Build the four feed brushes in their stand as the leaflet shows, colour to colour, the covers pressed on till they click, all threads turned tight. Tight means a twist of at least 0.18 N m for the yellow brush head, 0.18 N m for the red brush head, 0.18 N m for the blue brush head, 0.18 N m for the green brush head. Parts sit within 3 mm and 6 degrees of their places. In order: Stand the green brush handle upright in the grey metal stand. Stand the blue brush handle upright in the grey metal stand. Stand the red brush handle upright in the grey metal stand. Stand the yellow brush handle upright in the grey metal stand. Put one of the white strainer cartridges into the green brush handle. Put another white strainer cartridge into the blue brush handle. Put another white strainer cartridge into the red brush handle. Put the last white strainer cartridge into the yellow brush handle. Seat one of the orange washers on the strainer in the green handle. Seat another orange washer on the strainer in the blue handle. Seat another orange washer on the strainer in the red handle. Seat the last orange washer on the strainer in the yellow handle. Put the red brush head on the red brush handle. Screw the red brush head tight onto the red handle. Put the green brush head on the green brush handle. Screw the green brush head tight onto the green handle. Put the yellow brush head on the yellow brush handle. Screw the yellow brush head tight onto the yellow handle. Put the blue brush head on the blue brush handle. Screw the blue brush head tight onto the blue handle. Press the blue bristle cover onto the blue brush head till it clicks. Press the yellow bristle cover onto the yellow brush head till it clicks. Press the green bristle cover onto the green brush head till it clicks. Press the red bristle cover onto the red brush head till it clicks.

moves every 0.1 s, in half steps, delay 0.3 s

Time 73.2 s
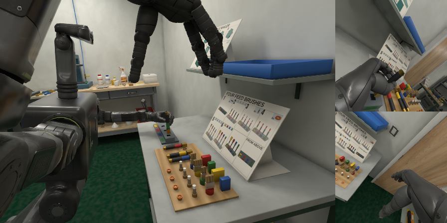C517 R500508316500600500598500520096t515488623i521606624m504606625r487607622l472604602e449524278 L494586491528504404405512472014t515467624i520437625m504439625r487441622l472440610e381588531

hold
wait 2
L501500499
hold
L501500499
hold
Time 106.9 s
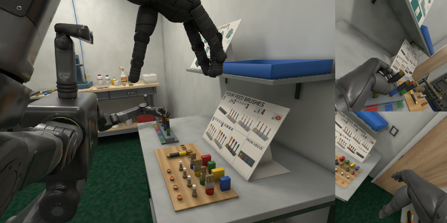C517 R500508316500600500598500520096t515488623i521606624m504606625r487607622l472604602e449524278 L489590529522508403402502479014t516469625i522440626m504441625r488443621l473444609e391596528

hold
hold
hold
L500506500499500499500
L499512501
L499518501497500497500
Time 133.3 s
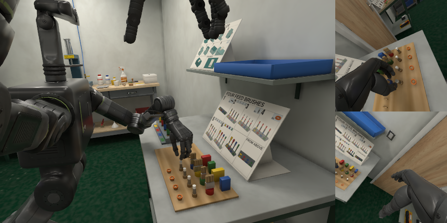C517 R500494316501600500598499520096t515488623i521606624m504606625r487607622l472604602e449510279 L506600413500600500440500580019t515470624i524436625m506437625r490460566l478461560e453588487

Lt500496500i500504500m500504500
Lt500496500i500504500m500504500
Lt500496500i500505500m500504500
Lt500499500i500501500m501500500
Lt500495498i499501499m500501499r500500499l500500499
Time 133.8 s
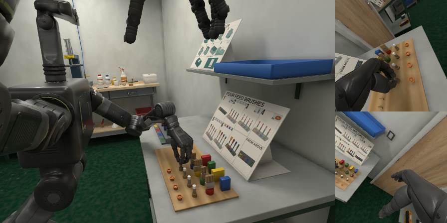C517 R500494316501600500598499520096t515488623i521606624m504606625r487607622l472604602e449510279 L506605413500600500440500580006t515463625i524442625m506443625r490460566l478461560e450591488

Lr500500497l501500497
Lt500494498i499503499m500503499
Li500504499r500500497l501500498
L499486501m500504499l500499498
L499462501r500499498
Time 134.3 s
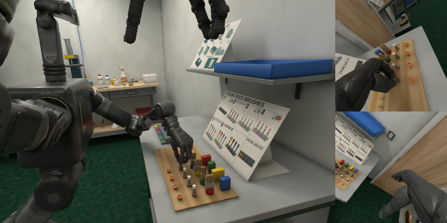C517 R500494316501600500598499520096t515488623i521606624m504606625r487607622l472604602e449510279 L506605413500600500440500580004t515462624i523442625m506443625r490460564l479461558e450591488

L499440507501498499500
L497434520501494499500
L493438547500488500500
L488446578499480501500
L486452603500474500500
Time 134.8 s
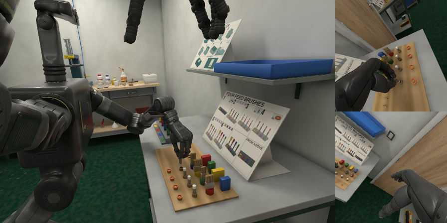C517 R500494316501600500598499520096t515488623i521606624m504606625r487607622l472604602e449510279 L506597414500600500439500579004t515462624i524444625m506444625r490459561l479460555e452588488

L483456615500470500500
L481458616500470500500
L481458616500470503500
L484458616501470501500
L484458616501470501500
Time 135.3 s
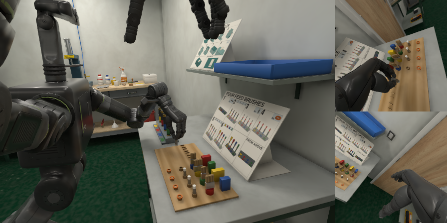C517 R500494316501600500598499520096t515488623i521606624m504606625r487607622l472604602e449510279 L503585435501600500425501566004t515462624i524444625m506444625r490459561l479460555e449584499

L483458618500470500500
L483458618500470500500
L483460620501470501500t501495499e444458566
L483464620501470501500e436450569
L486472609500472500500
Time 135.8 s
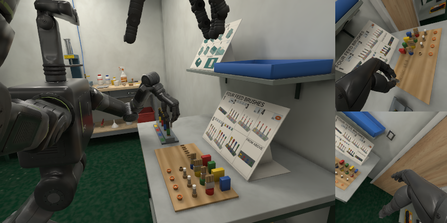C517 R500494316501600500598499520096t515488623i521606624m504606625r487607622l472604602e448510279 L499575463500600500411501545004t515462624i524444625m506444625r490459561l479460555e438579515

L487488588500478500500
L492498559500486500500
L496502530
hold
hold
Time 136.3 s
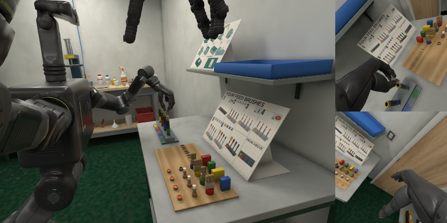C517 R500494316501600500598499520096t515488623i521606624m504606625r487607622l472604602e448510279 L495569488500600500403500524004t516463625i524444625m506444625r490459561l479460555e423570529

hold
L500498500
L500500500
L500508500503500500500
L500518500504500501500
L500520500504500501500
